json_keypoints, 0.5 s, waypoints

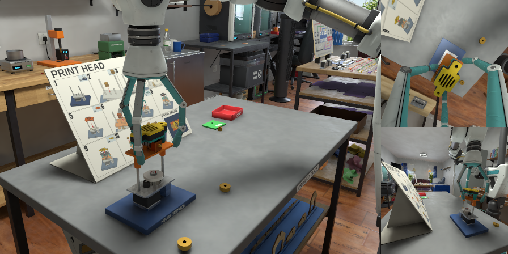R 450 232 143, 1 0 -100, -99 -13 -1, 81, tips 0 -24 200, 50 29 200, -51 30 200. Base. Camera -46 624 415, 65 -68 -34, -72 -69 0
{"arm": {"points": [448.7, 231.8, 262.9, 499.9, 238.6, 143.3, 399.6, 225.3, 142.5], "thumb": [0.0, -24.2, 199.9], "index": [49.8, 29.5, 199.6], "middle": [-50.7, 29.8, 199.8]}, "base": [0.0, 0.0, 0.000]}

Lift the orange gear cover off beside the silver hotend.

{"arm": {"points": [456.8, 213.1, 321.4, 500.2, 218.9, 201.7, 415.0, 207.6, 201.1], "thumb": [0.0, -19.2, 198.9], "index": [43.3, 26.0, 199.5], "middle": [-44.4, 26.2, 199.8]}, "base": [0.0, -0.1, 0.000]}
